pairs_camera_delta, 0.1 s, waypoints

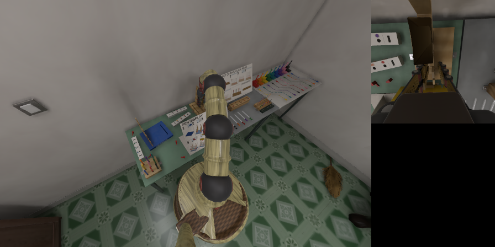R 147 -191 1206, -1 56 83, 86 -42 29, 27. Camera 970, 0 -57 -82

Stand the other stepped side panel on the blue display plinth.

position x=+0 y=+5 z=+7 rotation rx=+0.2 ry=+0.0 rz=+0.0
